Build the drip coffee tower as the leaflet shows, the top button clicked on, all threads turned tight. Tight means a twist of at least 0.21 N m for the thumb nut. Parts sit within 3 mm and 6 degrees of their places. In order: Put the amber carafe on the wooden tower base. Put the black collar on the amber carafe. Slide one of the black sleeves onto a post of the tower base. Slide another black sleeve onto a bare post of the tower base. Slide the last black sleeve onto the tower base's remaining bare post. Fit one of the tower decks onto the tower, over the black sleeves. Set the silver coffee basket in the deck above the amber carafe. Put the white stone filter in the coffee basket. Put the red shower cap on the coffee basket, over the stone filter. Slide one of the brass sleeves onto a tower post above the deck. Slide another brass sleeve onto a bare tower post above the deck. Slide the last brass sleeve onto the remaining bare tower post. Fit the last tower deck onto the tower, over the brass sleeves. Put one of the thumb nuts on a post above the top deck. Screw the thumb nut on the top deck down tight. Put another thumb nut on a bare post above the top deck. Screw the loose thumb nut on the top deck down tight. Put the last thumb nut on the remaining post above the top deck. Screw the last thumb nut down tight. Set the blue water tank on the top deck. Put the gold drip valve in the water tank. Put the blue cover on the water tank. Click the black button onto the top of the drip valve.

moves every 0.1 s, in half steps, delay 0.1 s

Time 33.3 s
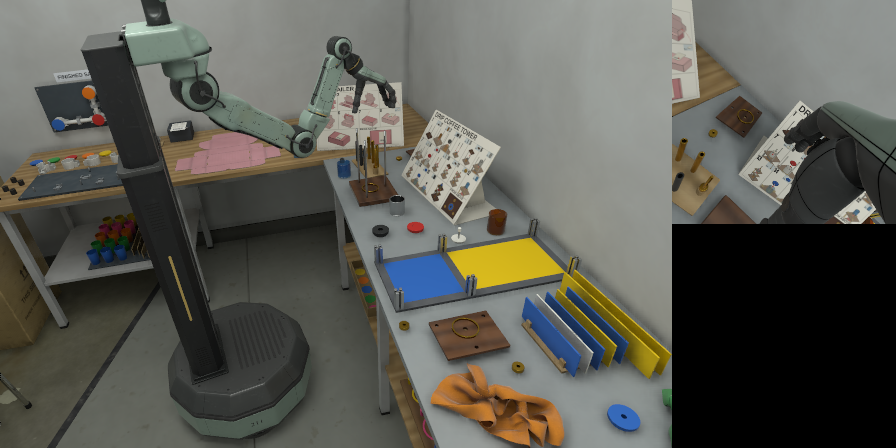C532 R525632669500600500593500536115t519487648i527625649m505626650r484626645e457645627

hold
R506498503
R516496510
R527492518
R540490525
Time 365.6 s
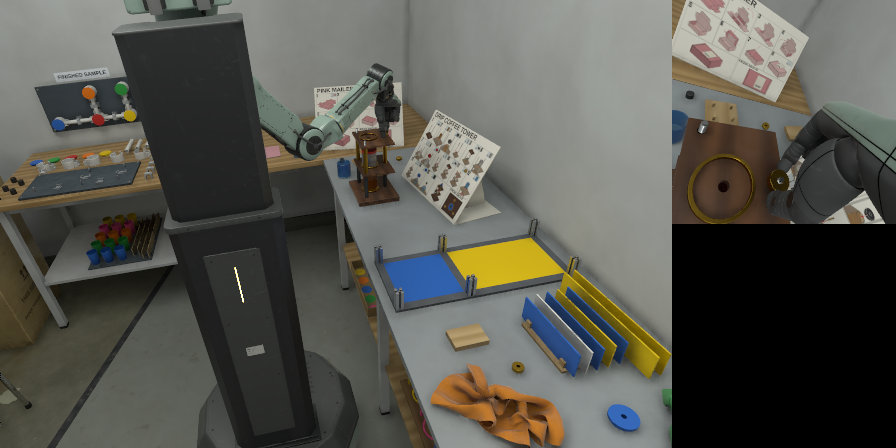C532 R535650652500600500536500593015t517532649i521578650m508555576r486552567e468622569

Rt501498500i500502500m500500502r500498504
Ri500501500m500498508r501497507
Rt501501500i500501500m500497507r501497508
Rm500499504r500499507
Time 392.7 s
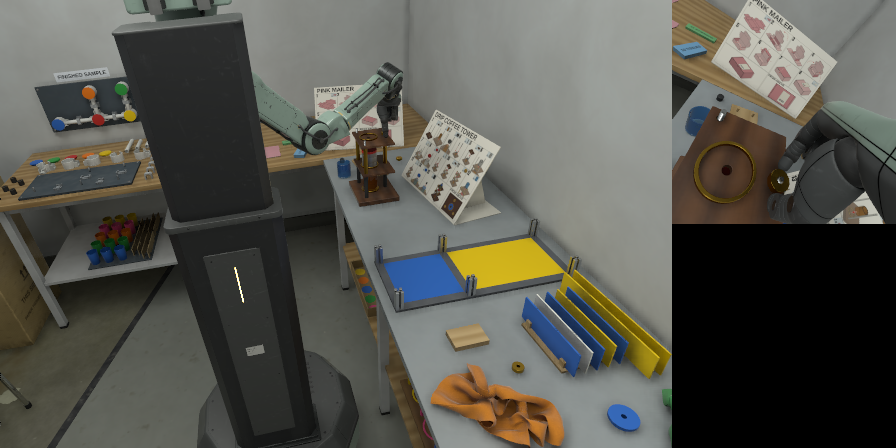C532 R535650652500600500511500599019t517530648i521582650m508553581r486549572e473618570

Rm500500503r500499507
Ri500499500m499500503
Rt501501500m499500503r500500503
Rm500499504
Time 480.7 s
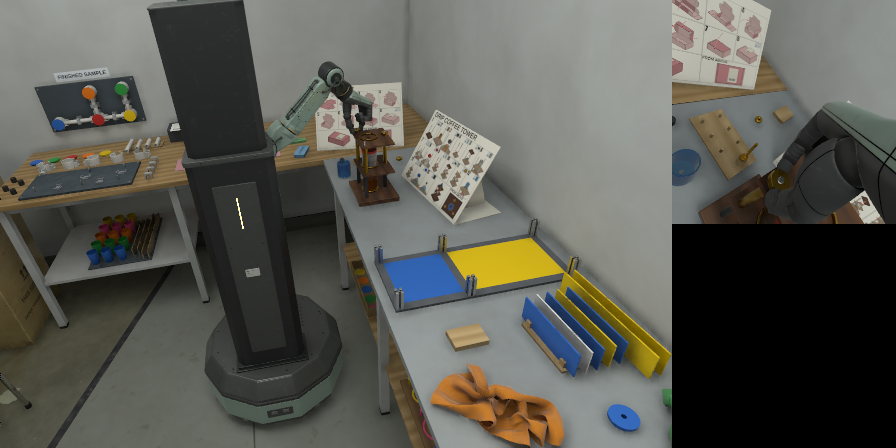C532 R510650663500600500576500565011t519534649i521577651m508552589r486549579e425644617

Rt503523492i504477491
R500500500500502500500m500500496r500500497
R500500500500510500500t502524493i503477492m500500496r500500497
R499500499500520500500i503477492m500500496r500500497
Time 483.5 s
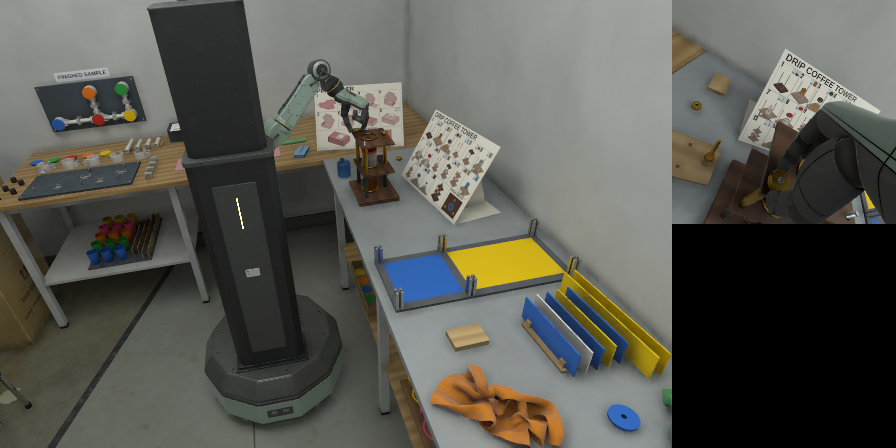C532 R510650663500600501600500502014t518533648i521578650m508554575r486552567e421644621

Rm500497509r500498506
Rt501499500i499503500m500498509r500499506
R500500500500496500500m500500507r500499507
R499500499500482500500i500499500m500501505r500499506
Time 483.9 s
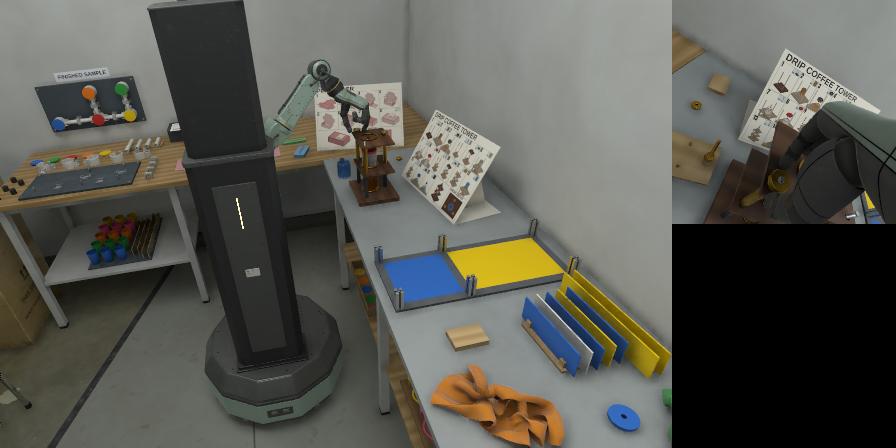C532 R510650663500600501600500503019t519530648i520584650m508552585r486550574e421644620

R499500499500462500500r500498505
R500500500500440500500i500498500m499500502
R500500500500428500500
R500500500500430500500m500500501
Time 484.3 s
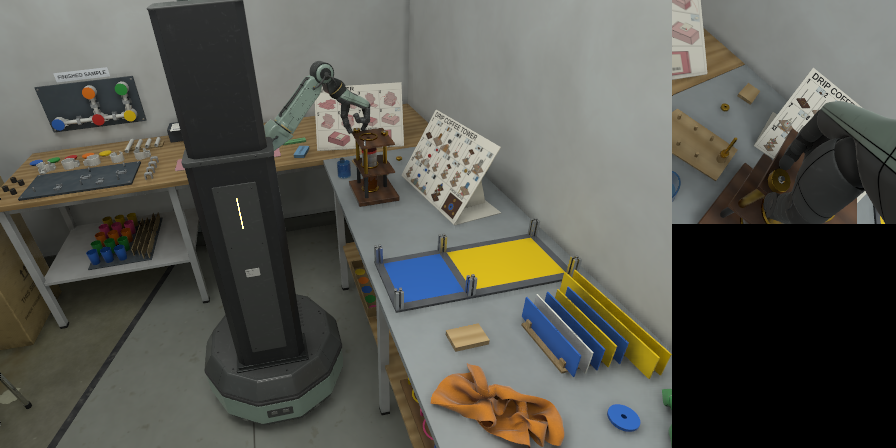C532 R509650663500600500590500543018t519530648i520582650m508552589r487548579e421644618

R500500500500442500500
R500500500500468500500
hold
hold
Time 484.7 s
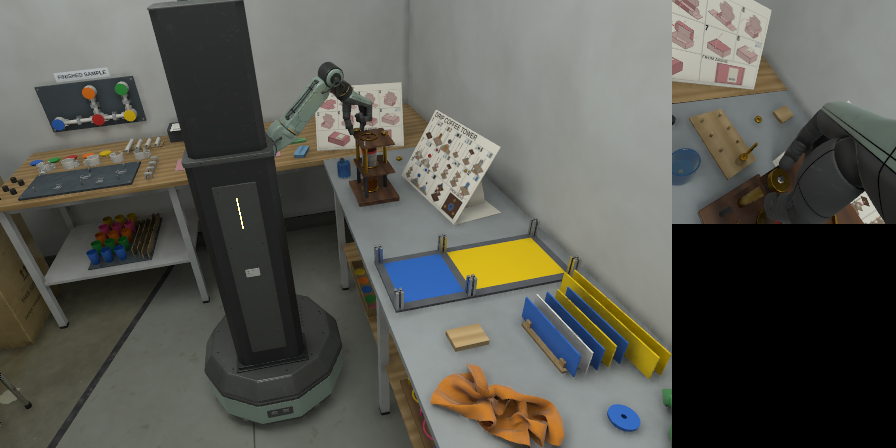C532 R510650663500600500576500566018t519530648i520582650m508552589r487548579e424644617

R500500500t500501500i500498500
Rt500504500i500495500
hold
Rt500504500i501495500
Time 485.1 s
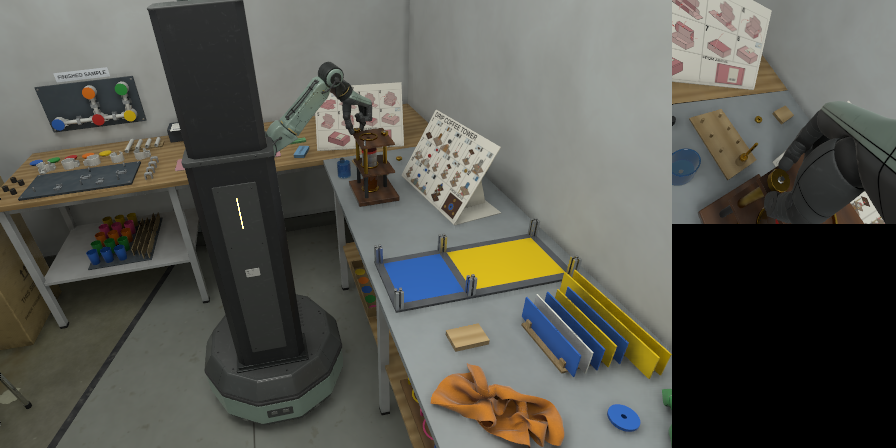C532 R510650663500600500576500565014t519533648i520579650m508552589r487548579e424644617

Rt500503500i501495500
Rt500503500i501495500
Ri500495499
Rt501512497i502487496m500500497r500501497
Rt502521493i503479492m500500496r500500496
Rt502523492i504477491
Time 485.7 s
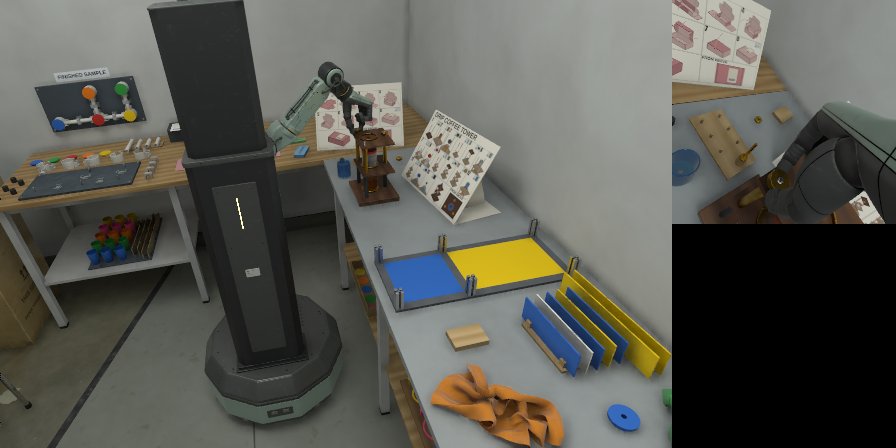C532 R510650663500600500576500565009t520535648i521575650m508553588r486549578e424644617

Rt502523493i504476492m500500496r500500497
R499500499500510500500m500500496r500500497
R499500499500520500500m500500496r500500497
R499500499500526500500m500500496r500501497
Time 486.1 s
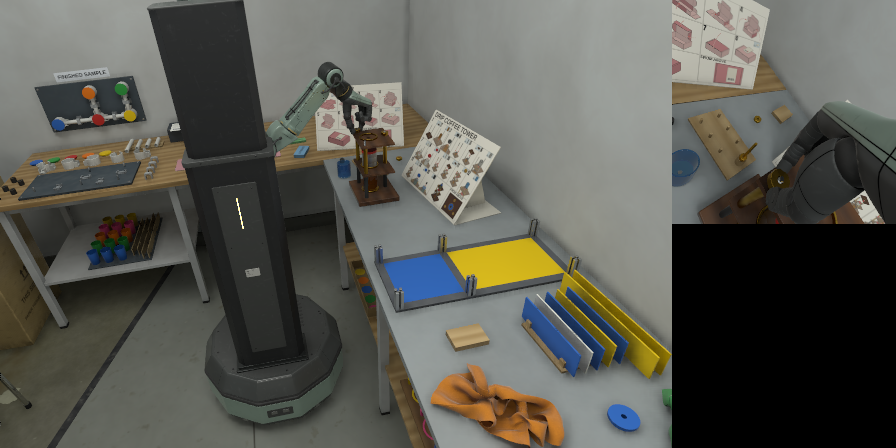C532 R510650663500600500579500561008t519536648i521575650m508553583r487548574e423644617

R499500499500530500500t504523493m500500496r500501497
R500500500500534500500
R500500500500534500500i504476491m500500497r500501497
R499500499500532500500
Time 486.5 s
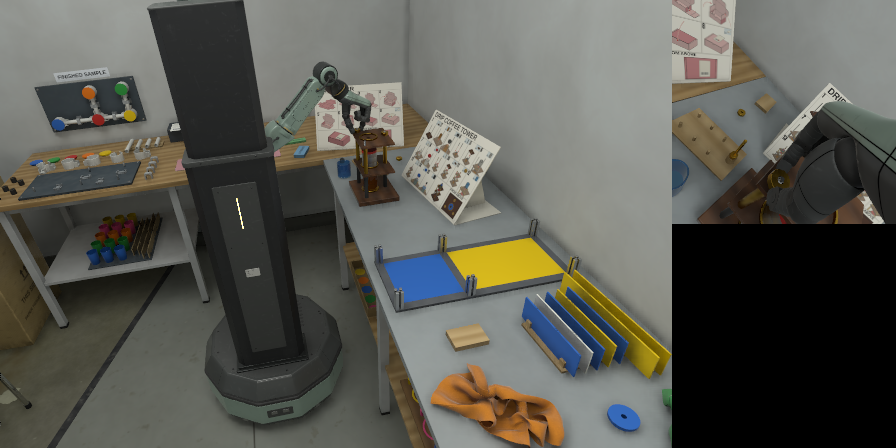C532 R510650663501600501591499541009t519536648i521575650m508553578r486549570e421645618

R499500499499530501500i504477491m500501498r500501498
R500500500499530501500
R499500499500528500500r500502499
R497500500500524500500
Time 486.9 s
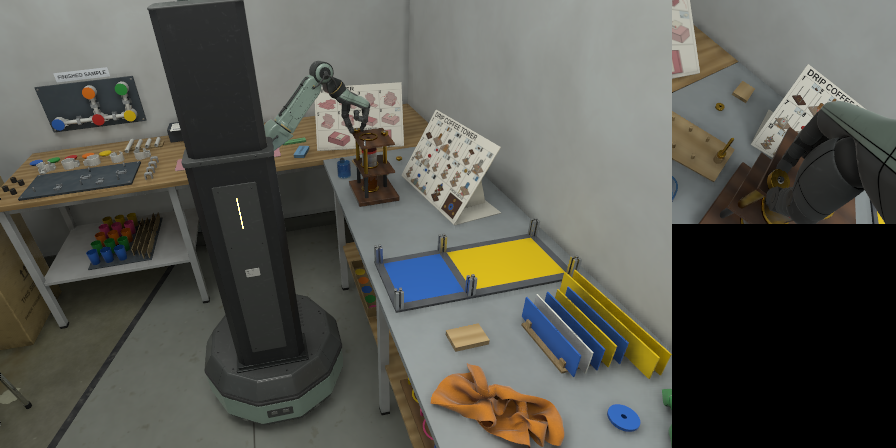C532 R510650663500600500598500519009t519536648i521574650m509554576r486550568e420645619

R497500500500522500500
R500500500499518501500
R500500500499514501500
R497500500499508499500
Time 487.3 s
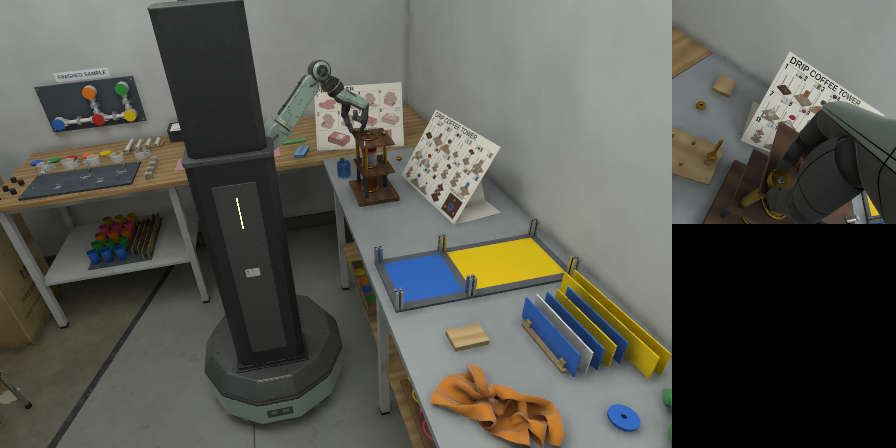C532 R510650663500600500600500504009t519536648i521575650m509554576r486552567e421644621

hold
hold
R500500500t503516496i503483495
Rt501505499i501495499
Rt500499500i500501500
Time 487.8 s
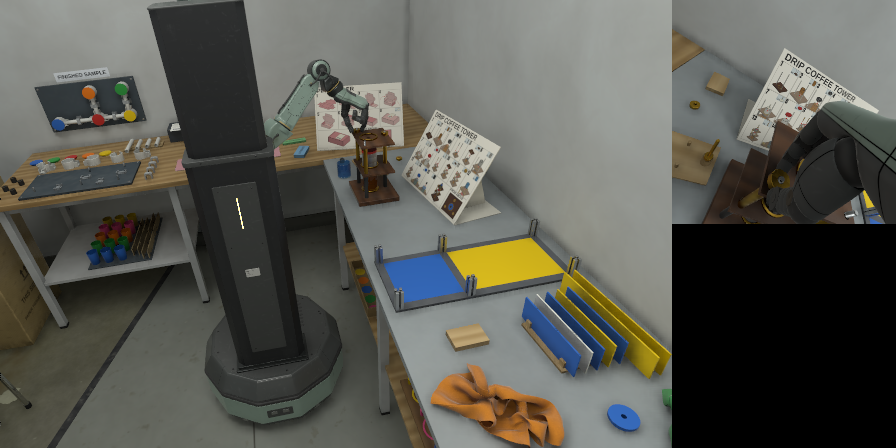C532 R509650663501600500600499501010t519536649i521576650m509554576r486552567e421644621

hold
Rt500499500i499500500
Ri499500500
Rt500497500i499503500
Rt501495500i500506500m500500502r500498504
Ri499506499m500499508r500499506
Rt501498500i499506499m500500507r500499506
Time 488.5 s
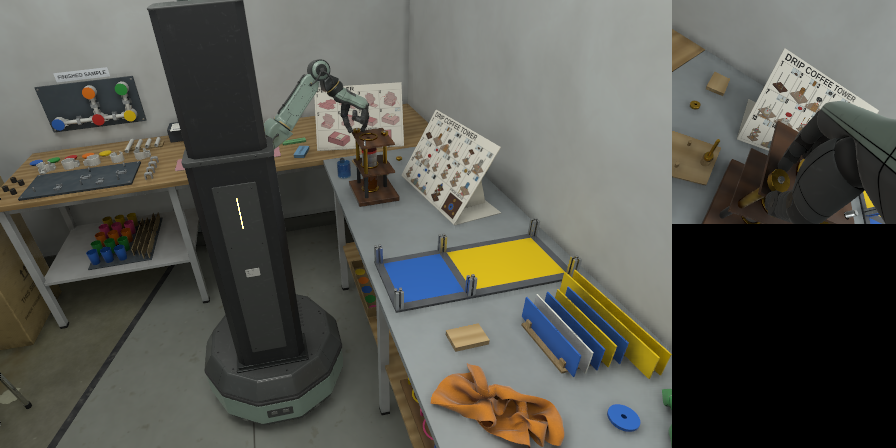C532 R509650663501600500600499501018t519530649i520582650m509553579r487551571e421644621

Ri499502500m499500507r500499507
Ri500499500m499500503
R500500500500496500500m500500503r500498505
R500500500500482500500m500500503
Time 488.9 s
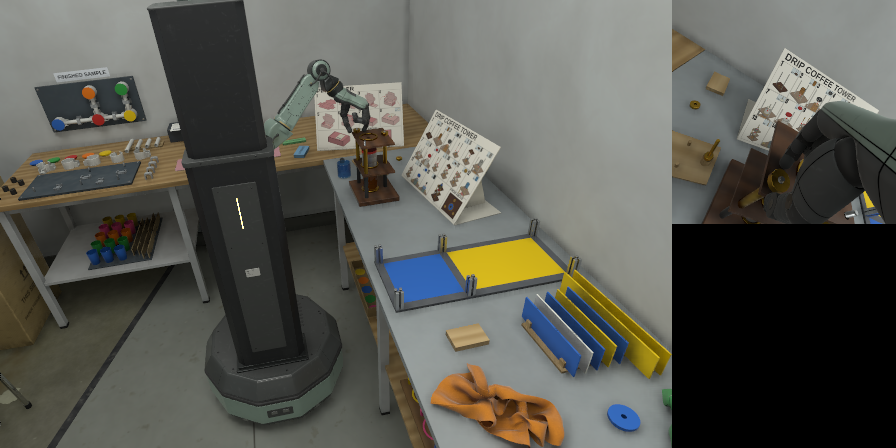C532 R509650663501600500600499503019t519530649i520584650m508553585r487549578e421644621

R500500500500466500500
R500500500501446501500m500500503
R499500499501430501500
R500500500500430500500i500499500m500500502
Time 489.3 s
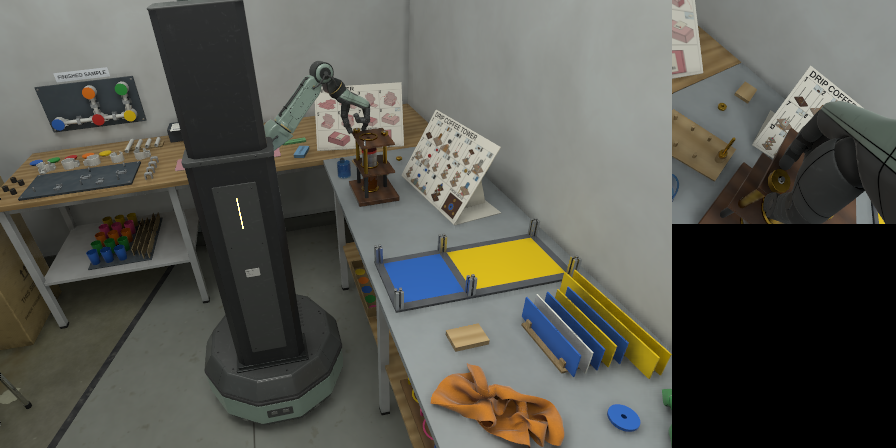C532 R509650663500600500592500540019t519530649i520583650m508553589r487548579e421645618

R500500500500438500500
R500500500500462500500
hold
R500498500501498501500
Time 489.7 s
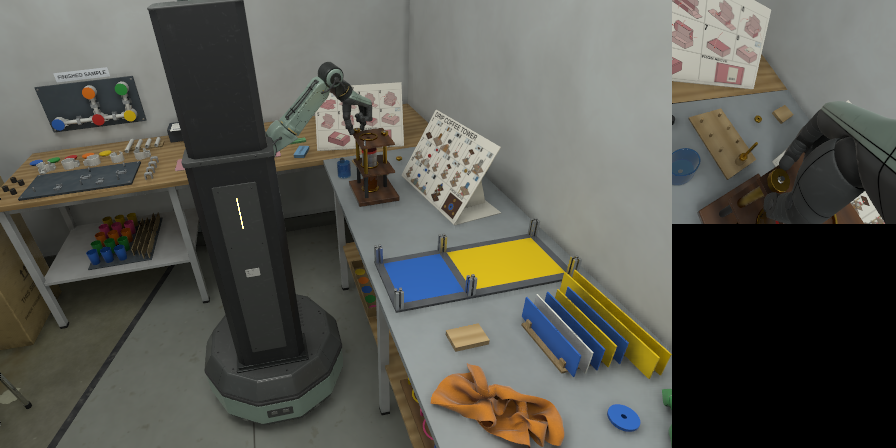C532 R510650663501600500576500565019t519530649i520583650m508553589r487548579e424644617

Rt500501500
R500500500t500505500i500496500
hold
Rt500504500
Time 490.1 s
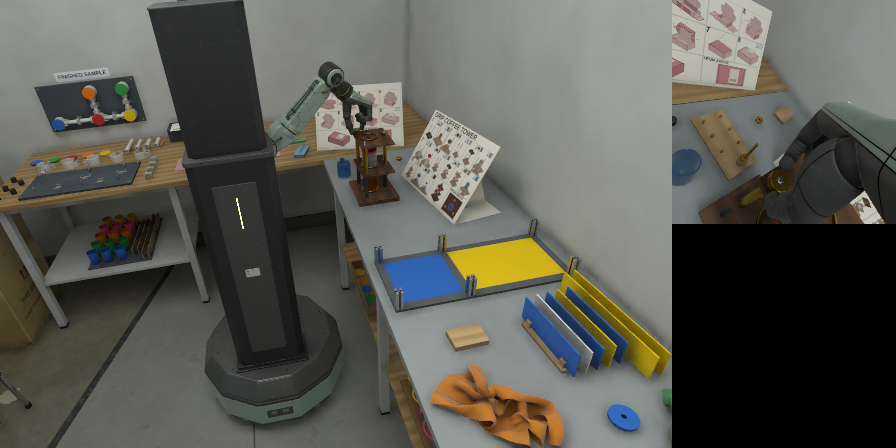C532 R510650663500600500575500566014t519533649i520580650m508553590r487548579e425644617

Rt500504500i500496500
Rt500499500
Ri500496500
Rt500504499
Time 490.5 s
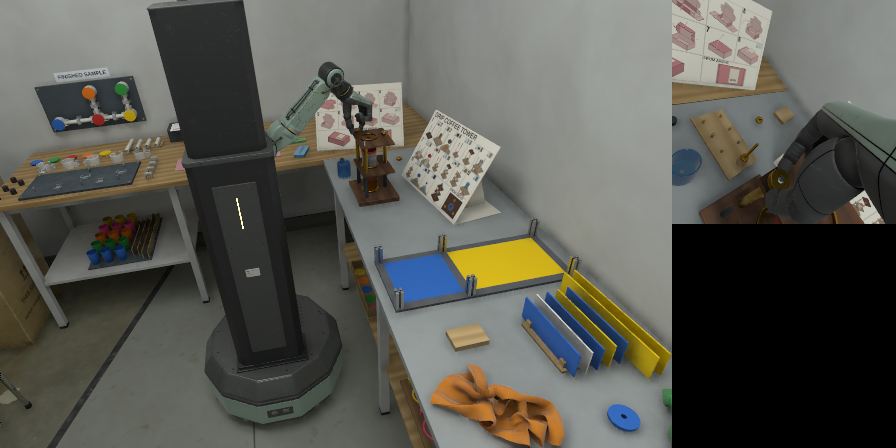C532 R510650663500600500575500566013t519533649i520577650m508553590r487548579e425644617

Rt502514497i502489497m500500497r500500498
Rt502522494i503482494m500499496r500500496
R499500499500502500500i503481493
R500500500500508500500t502522493i503480493m500500496r500500496
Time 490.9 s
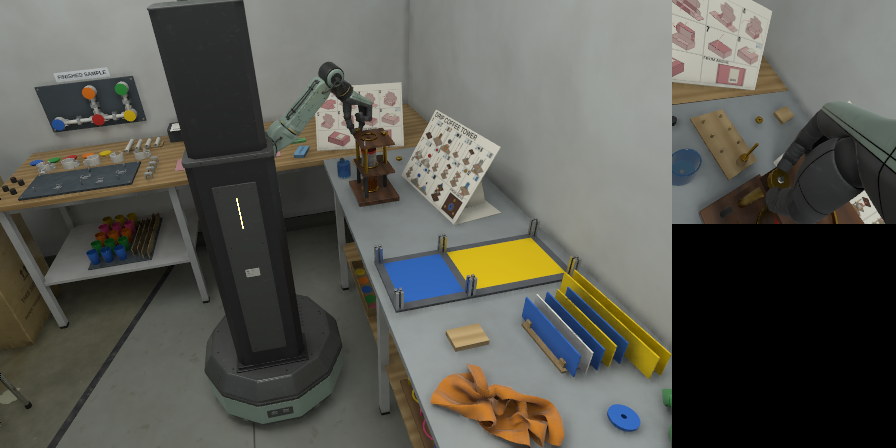C532 R509650663500600500576500565008t519536648i521576650m508552586r487548576e424644617

R500500500500518500500i503479493m500500496r500500497
R500500500500526500500t503522493m500500496r500500497
R500500500500530500500m500500496r500501497
R500500500499532499500t504523493i504478493m500500496r500501497
